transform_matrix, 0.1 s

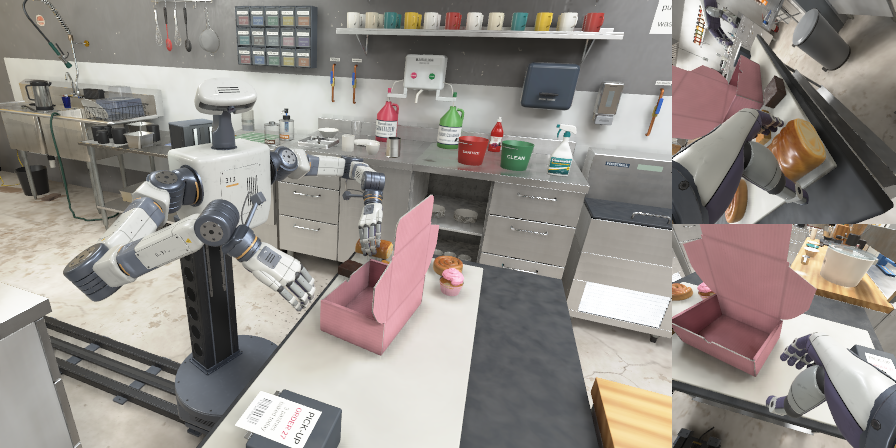R 594 -240 1010, -9 43 -90, 98 21 0, 58, tips 15 10 124, 21 83 125, 4 83 125, -12 84 122, -27 86 109. L 468 255 893, 34 4 -94, -26 96 -5, 96, tips 15 12 123, 21 -106 124, 4 -106 126, -12 -107 122, -27 -103 103. Camera 1129 -775 1484, -57 72 -39, 77 63 3
right matrix: -0.194 0.977 -0.093 0.594 0.877 0.215 0.430 -0.240 0.440 0.002 -0.898 1.010; gripper: 0.058; thumb: 0.015 0.010 0.124; index: 0.021 0.083 0.125; middle: 0.004 0.083 0.125; ring: -0.012 0.084 0.122; little: -0.027 0.086 0.109
left matrix: -0.903 -0.263 0.341 0.468 -0.264 0.963 0.043 0.255 -0.340 -0.051 -0.939 0.893; gripper: 0.096; thumb: 0.015 0.012 0.123; index: 0.021 -0.106 0.124; middle: 0.004 -0.106 0.126; ring: -0.012 -0.107 0.122; little: -0.027 -0.103 0.103

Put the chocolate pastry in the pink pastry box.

right index: 0.021 0.084 0.125; ring: -0.012 0.085 0.122; little: -0.028 0.086 0.109
left matrix: -0.902 -0.263 0.342 0.468 -0.264 0.964 0.044 0.255 -0.341 -0.051 -0.939 0.893; thumb: 0.015 0.005 0.123; index: 0.021 -0.099 0.125; middle: 0.004 -0.101 0.125; ring: -0.012 -0.102 0.122; little: -0.028 -0.100 0.105
